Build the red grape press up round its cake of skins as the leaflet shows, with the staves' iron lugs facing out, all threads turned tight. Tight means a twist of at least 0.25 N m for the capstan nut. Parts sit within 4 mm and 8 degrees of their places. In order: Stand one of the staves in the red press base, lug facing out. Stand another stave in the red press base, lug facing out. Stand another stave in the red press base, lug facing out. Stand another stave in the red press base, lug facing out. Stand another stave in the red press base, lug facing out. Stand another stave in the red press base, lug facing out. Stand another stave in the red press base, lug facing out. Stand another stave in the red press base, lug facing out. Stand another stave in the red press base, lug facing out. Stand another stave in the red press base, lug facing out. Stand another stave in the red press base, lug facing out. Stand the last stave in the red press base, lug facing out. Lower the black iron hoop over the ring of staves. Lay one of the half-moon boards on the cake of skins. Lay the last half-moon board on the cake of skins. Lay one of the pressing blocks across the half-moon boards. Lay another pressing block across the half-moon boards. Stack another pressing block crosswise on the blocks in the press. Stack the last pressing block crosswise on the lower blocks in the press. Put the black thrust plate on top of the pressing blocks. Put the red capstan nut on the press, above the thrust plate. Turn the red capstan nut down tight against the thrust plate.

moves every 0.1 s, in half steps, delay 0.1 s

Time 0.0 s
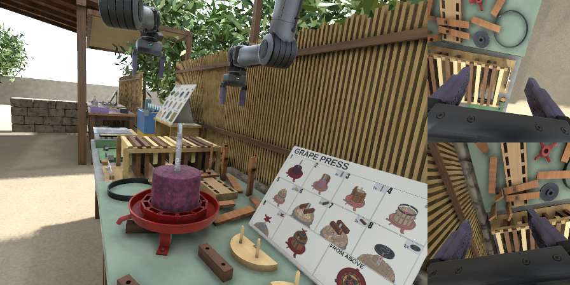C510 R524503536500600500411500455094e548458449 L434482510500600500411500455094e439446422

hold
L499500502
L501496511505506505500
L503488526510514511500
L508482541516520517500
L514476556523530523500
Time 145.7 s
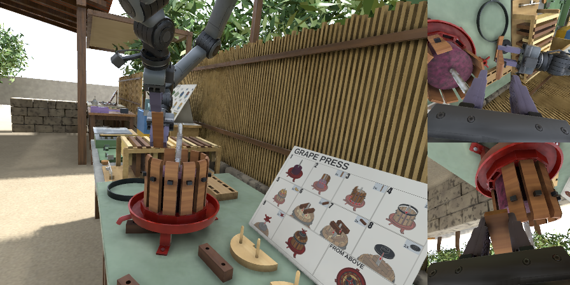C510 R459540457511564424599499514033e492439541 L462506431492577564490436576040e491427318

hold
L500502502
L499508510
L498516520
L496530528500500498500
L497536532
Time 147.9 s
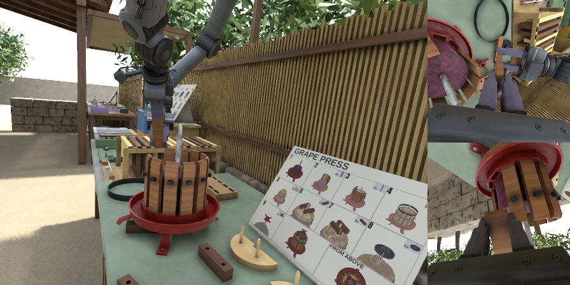C510 R459540457511564424599499514033e492439541 L461514439492577564489436576013e489432327

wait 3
R500502500500500500520
hold
R500500500
hold
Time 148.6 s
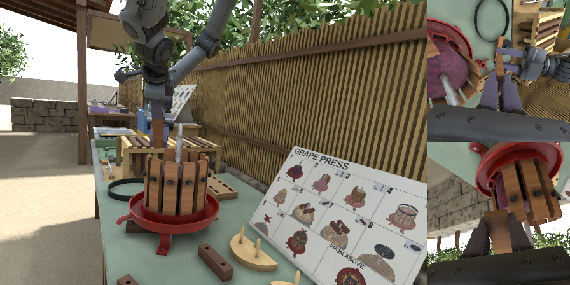C510 R459540457511564424599499514033e491439541 L461514439492577564489436576011e488433327

L500500500
hold
R498496504
R497484518
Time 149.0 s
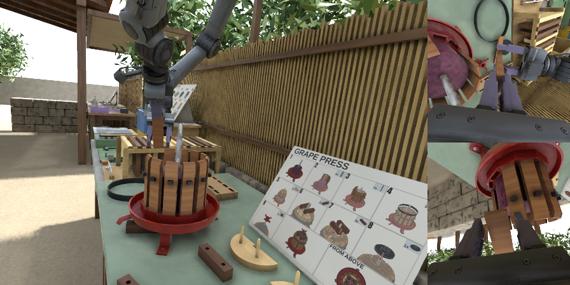C510 R459540457511564424599499514053e492439541 L461514439492577564489436576011e489433327

R495472537504500502500e499470536 L500496498
R494468549520500504500 L501480484496496496500
R492472551539500505500 L498476476489490491500
R492482549547500506500 L489506493478476480500e472498528
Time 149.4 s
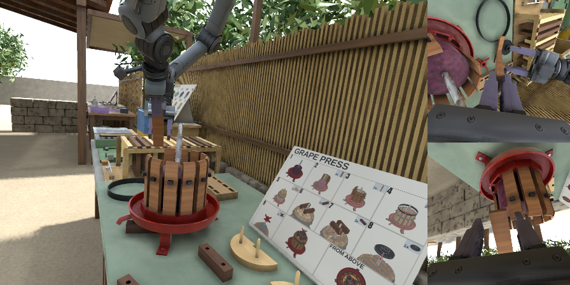C510 R458534466510573432599500514053e492433548 L461511436492578562486438577011e489431326

R492492551551498506500 L481540518466460471500e454518578
R492498555553500506500 L476552530459452469500e454528610
R492500553553500508500 L478554530458450473500e463528623
R492502555553500508500 L482556527458448477500
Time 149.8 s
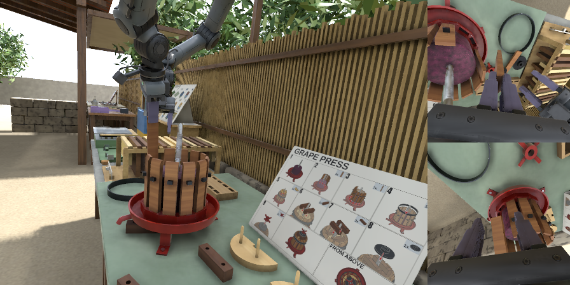C510 R456533477505593464599499513053e490428553 L457520440495593537451465580011e481434340

R492504555551500506500 L488556523458446481500
R491502545539498505500 L509556507459448487500
R496502528524498504500 L529554490463456491500
R501502516512500501500 L537540481480474496500
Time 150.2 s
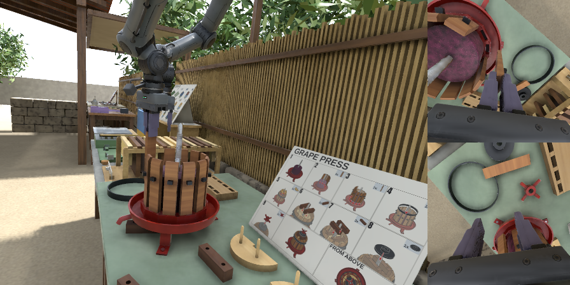C510 R454533487501600494599500514053e486428550 L456531443499600509423493563011e478439368

L531524480
L517510485
hold
R498500500 L500500502
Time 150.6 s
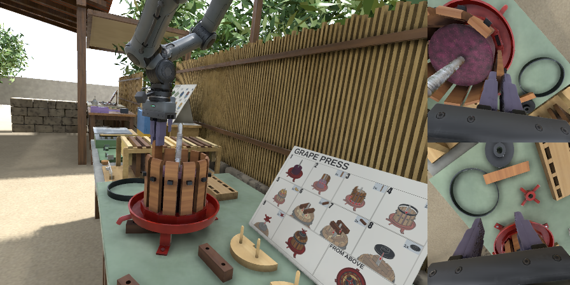C510 R455533489500600500599500514053e485429549 L462537439500600500416500554011e482442370

hold
hold
hold
L500502502
L500504502
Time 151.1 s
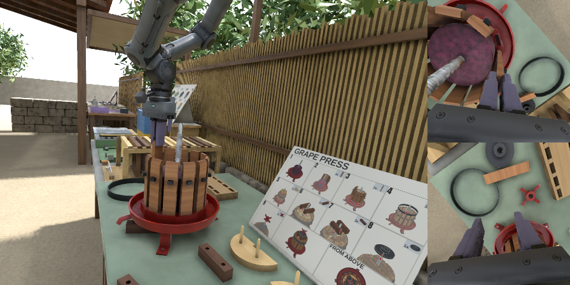C510 R454533489500600500599500514053e485429549 L462537439500600500416500554011e482442371

L500506502500498500500
L500510502
L500510502
L500510500
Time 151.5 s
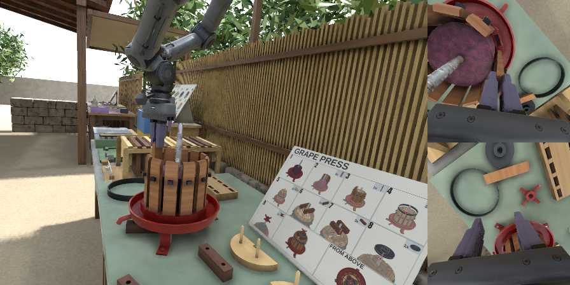C510 R454533489500600500599500514053e485429549 L462538440500600500416500554011e482442371

L500512500
L500512500
L500510500
L500510500
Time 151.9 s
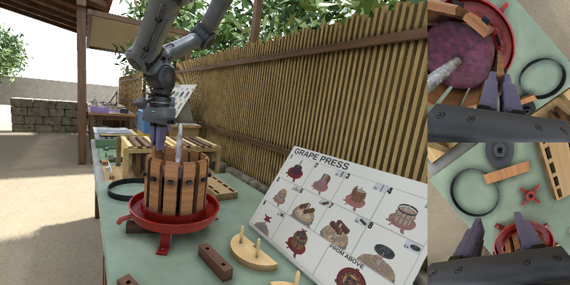C510 R454533489500600500599500514053e485429549 L462541440500600500416500554011e482443372

L500510500
L500510500
L500510500
L500510500
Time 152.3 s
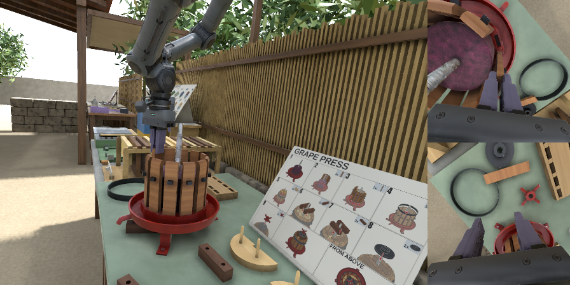C510 R454533489500600500599500514053e485429549 L462543440500600500416500554011e483443373

L500510500
L500508500
L502498500
hold
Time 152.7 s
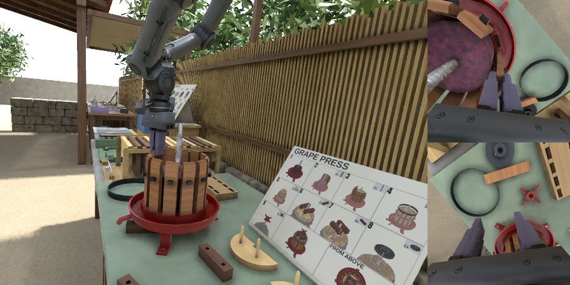C510 R454533489500600500599500514053e485429549 L462544440500600500416500554011e483443374

hold
L500500500
hold
hold
L500498500500500500529
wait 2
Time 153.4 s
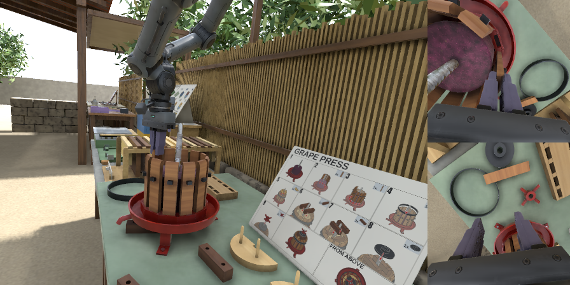C510 R454533489500600500599500514053e485429549 L462544440500600500416500554011e483443373

hold
hold
hold
R504504504500504500500 L500494500
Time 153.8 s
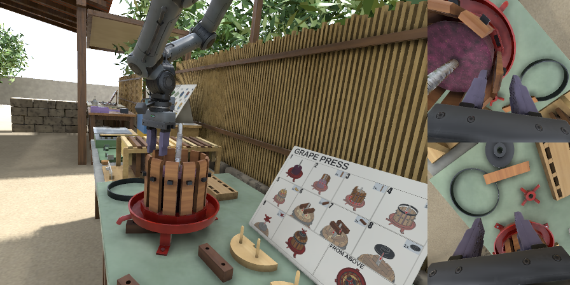C510 R454533489500600500599500514053e485429549 L462544440500600500416500554040e483443373

R515518511498514504500 L500478500
R529536518498528506500 L500458500
R546554526497544508500 L502436500
R553566534493558513500 L500422498
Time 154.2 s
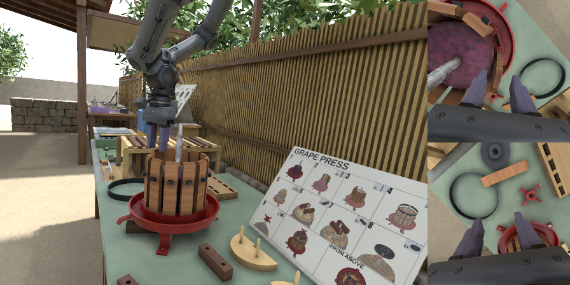C510 R458537491498600499600502503053e489429551 L462539440500600500416499554040e482443371

R555570540491566515500 L500420500
R555568538489570515500 L500428500498500498500e474478502
R555568536485572515500 L500446500e464470505
R555568536483572515500 L500468502e472476504
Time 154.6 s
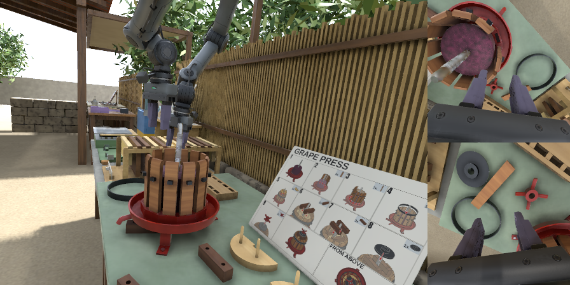C510 R469552499487599496589510455053e503431554 L462522440500600500416499554040e479440369

R557568536481570514500 L502488500e486488503
R555568536479568512500
R553568536479562512500
R553562532483552509500 L500500500
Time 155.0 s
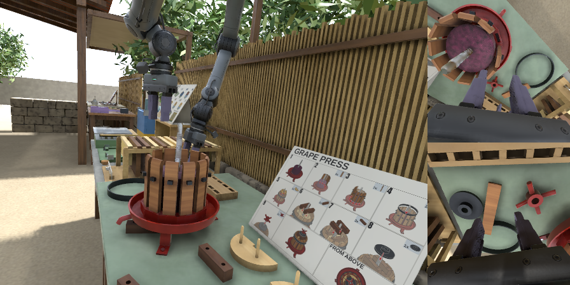C510 R481568507475596493552507415053e516436551 L462518440500600500416500554040e475437369

R540546523489536507500
R521526514492520505500
R509510507
R502502502500502500500
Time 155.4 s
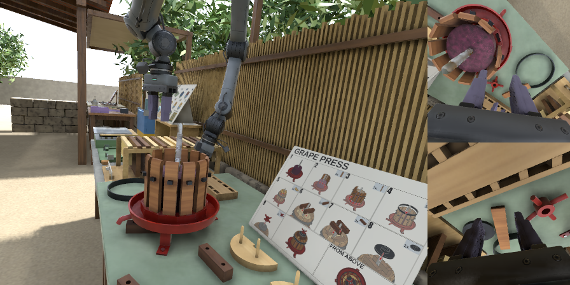C510 R490578512467594492526500403053e525442543 L462518440500600500416500554040e475437369

R500500500
hold
hold
hold
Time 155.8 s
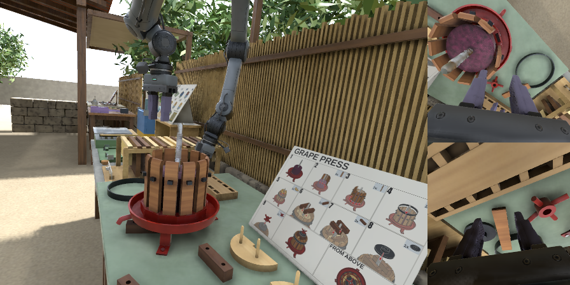C510 R490578512467594491524500403053e526442543 L462518440500600500416500554040e475437369

hold
R490510497498500502500
R480522496499500508500
R471534490497502514500
R469544490495502516500
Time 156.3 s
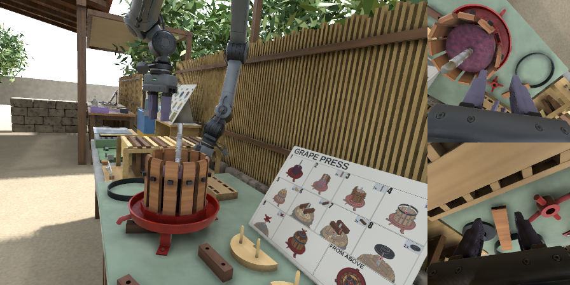C510 R487582512463592491524500403053e525444540 L462518440500600500416500554040e475437369

R469550492497500512500
R469550494499500508500
R478538496
R488524497
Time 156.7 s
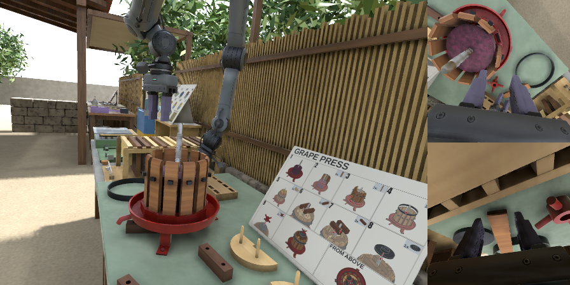C510 R480592510455589488523499403053e521454522 L462518440500600500416500554040e475437369

R496512502
hold
hold
hold
hold
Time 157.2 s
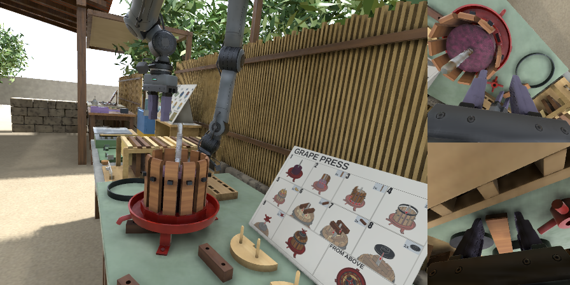C510 R479594510455589489523499403053e517457513 L462518440500600500416500554040e475437369

hold
R500500500500500500460
R500500500500500500460
R500500500500500500460
hold
R500500500500500500460
R500500500500500500466
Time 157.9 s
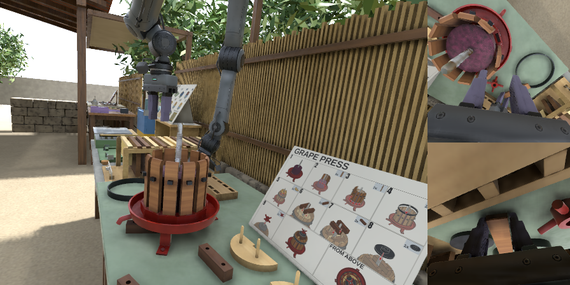C510 R480595510455589489523499403037e517457513 L462518440500600500416500554040e475437369

hold
hold
R500492500
R500474500
R500454504e524464596
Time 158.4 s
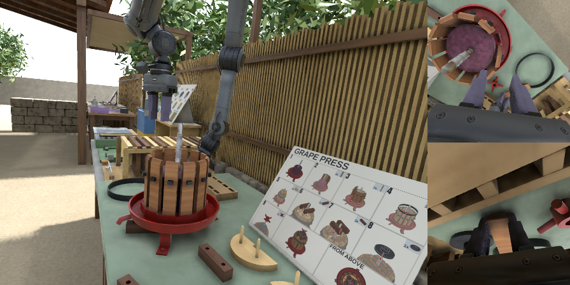C510 R479594509455589489523499403033e518456515 L462518440500600500416500554040e475437369

R500434504e520454605
R500424500e518448599
R500420496e513446585
R498428496
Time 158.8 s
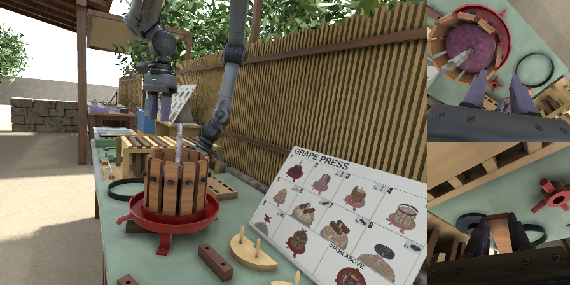C510 R480581510456589489523500403033e523446537 L462518440500600500416500554040e475437369

R496446498
R498468496
R498486496
hold
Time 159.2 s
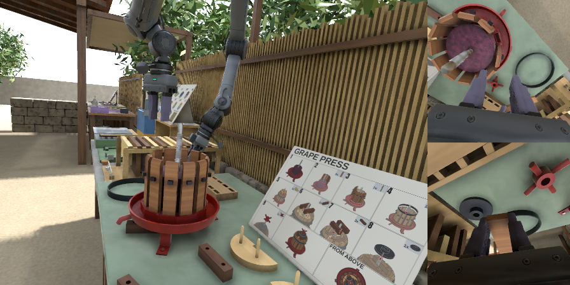C510 R480568510456589489523500403033e524438548 L462518440500600500416500554040e475437369

hold
hold
hold
R500480500
R500460500504496498500
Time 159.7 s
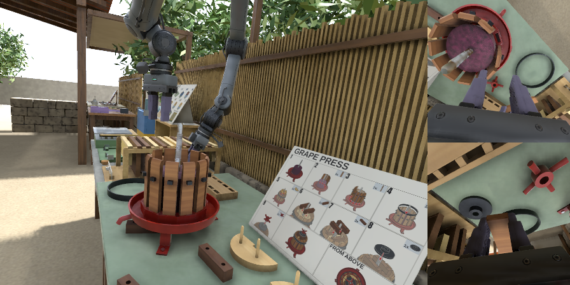C510 R479568510455589489523499403033e524438548 L462518440500600500416500554040e475437369

R496446500513476491500
R492440495523456484500
R488442495527446480500
R487448491524444476500
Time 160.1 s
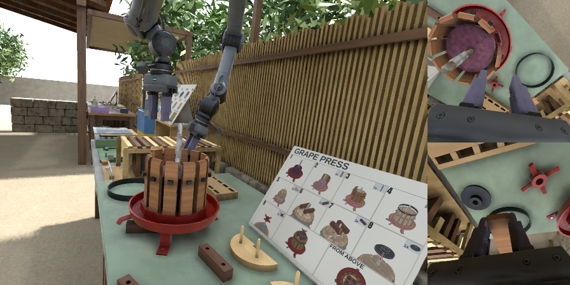C510 R479555509466594491545508411033e520429557 L462518440500600500416500554040e475437369

R485452489520444476500
R483452489518442477500
R483450489516442475500
R481448489512444475500
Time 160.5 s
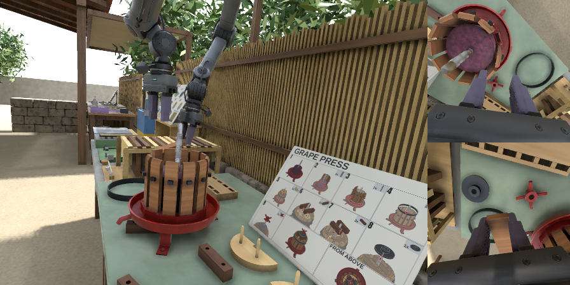C510 R476544507486599496580509441033e509422562 L462518440500600500416500554040e475437369

R483456491508456479500
R488470495505472486500
R494484496501486492500
hold
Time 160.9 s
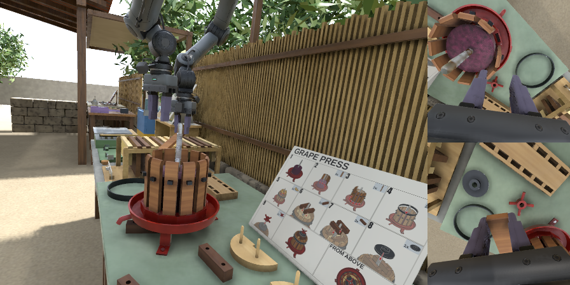C510 R472536506500600499594500467033e501421562 L462518440500600500416500554040e475437369

hold
R500502498
B501499501
B508495508
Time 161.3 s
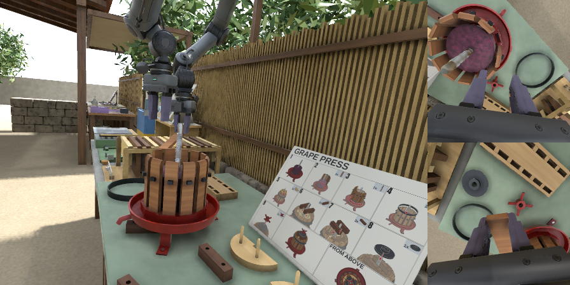C510 R472536505501600500595499467033e500421562 L462518440500600500416500554040e475437369

B521488520
L494498500 B533480532
B540476538
B540477538
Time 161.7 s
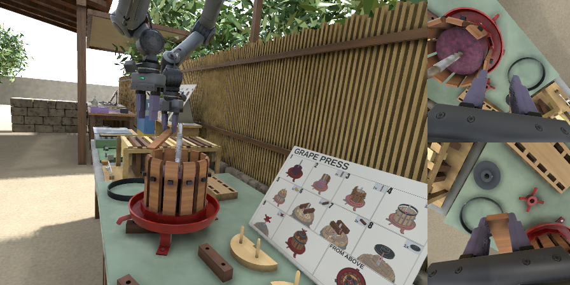C510 R456536506501600500597499474033e484421563 L450518439500600500412500548040e470437370

B532481531
B518489518
hold
hold
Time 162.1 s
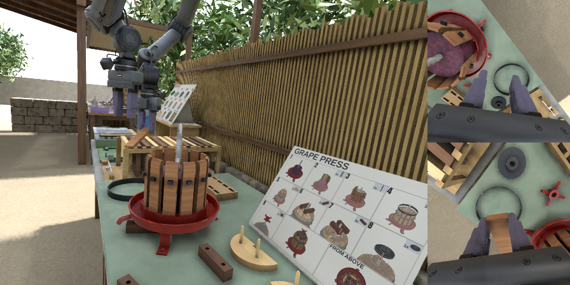C510 R437536505501600500598499482033e457421564 L437517438500600500409500540040e461437370

hold
hold
hold
hold
R500502500 L500502500
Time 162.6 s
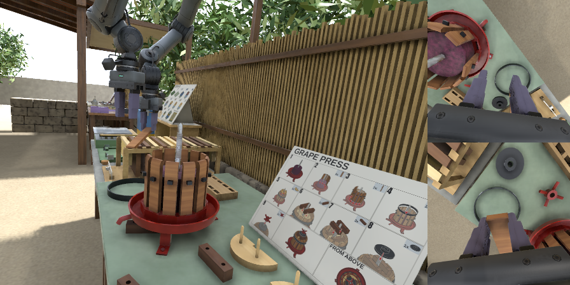C510 R439536504501600500598499482033e458421564 L438518438500600500409500541040e461437370

R500512500e500512500 L500512500e500512500
R500526500e500526500 L500526500e500528500
R502538500e500538500 L502540500e500538500
R500548500e500544498 L500548500e502542500
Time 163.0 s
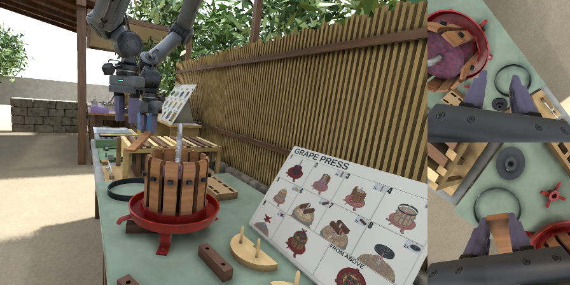C510 R438540504501600500598499482033e458424564 L438522438500600500409500541040e462439370

R500550500e502546496 L500550500e502542500
R500544498e500542498 L500544500e502540500
R500536500e500538502 L500536500e500538500
R498538500e500538502 L500538500e500540500
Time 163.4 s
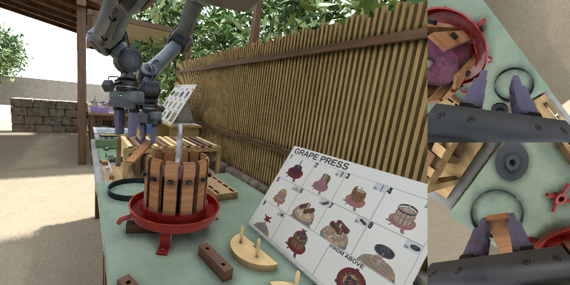C510 R439551504501600500598499482033e458434563 L438532438500600500409500541040e462449370

R500538502e500540500 L500540500e500540500
R500536500e500538502 L500538500e500540500
R500540500e500540500 L500540500e500540500
R500540500e500540500 L500540500e500540500
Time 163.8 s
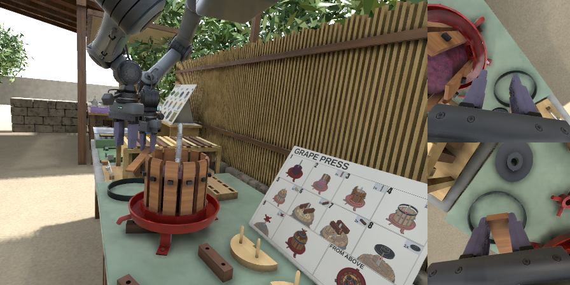C510 R438559504501600500598499482033e458443563 L438541438500600500409500541040e462458370

R500538500e500538500 L500538500e500540500
R500532500e500534504 L500532500e498538500
R500520500e498526506 L500520500e496530500
hold
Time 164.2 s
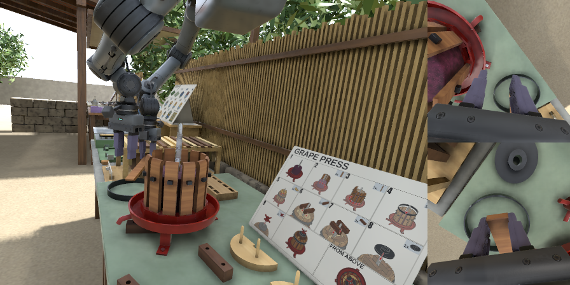C510 R439567504501600500598499482033e458451564 L438549438500600500409500541040e462466370

hold
hold
hold
R500500500
R498492500500498500500 L500498494
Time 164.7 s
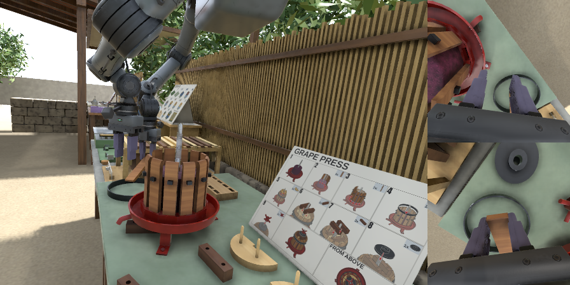C510 R438567504501600500598499482033e458453564 L438549438500600500409500541040e461468370

R498472498500494500500 L506490478e492488475
R491462483500486502500 L511480459e483472453
R469468450502468506500 L516468439e477458432
R453478421502452506500 L519462425e474444418
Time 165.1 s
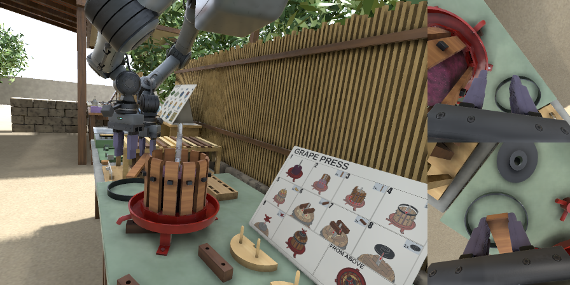C510 R438562503500600500599500487033e457451565 L439547433500600500409500541040e460465365

R448484408504444506500 L522460419e476434418
R448486412505442508500 L522460421e478422420
R450488414505438508500 L523462423e481416424
R450488414505436508500 L521466429e486420437
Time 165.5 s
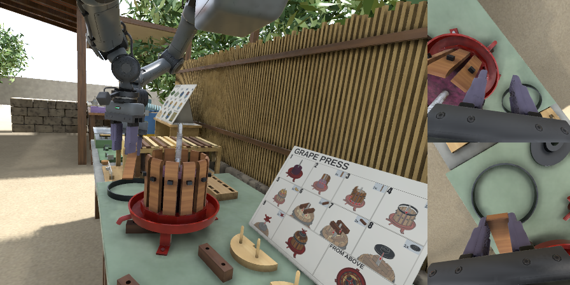C510 R427558485494600501596505528033e448460553 L444538416500600500409500541040e454451347

R448488414507436509500 L516474449e491436455
R450490414510436507500 L508484470e496460474
R450490412512436507500 L503492488e497480488
R452492412512440507500
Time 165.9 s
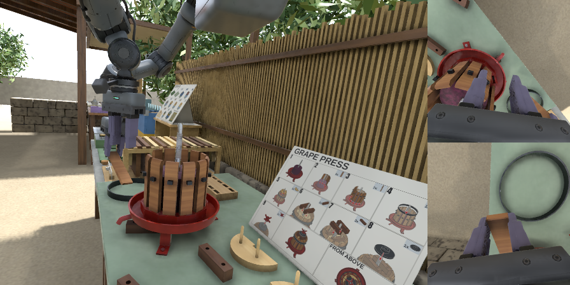C510 R415556465488599503570507571033e437466535 L448532405500600500409500541040e452437336

R454496413510444507500
R470510420510450505500
R502538442508460505500
R527554464506472504500
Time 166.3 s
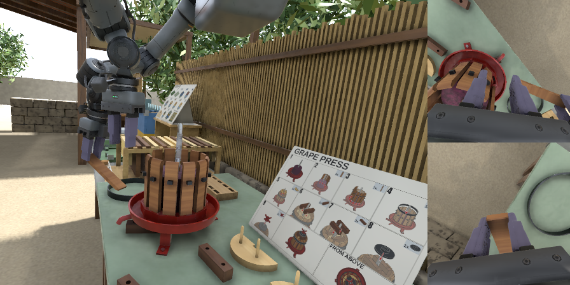C510 R406556446481598504533502594033e428467516 L447532404500600500409500541040e452436336

R533550486502486502500
R522536496500496500500
R510530501
R504532500
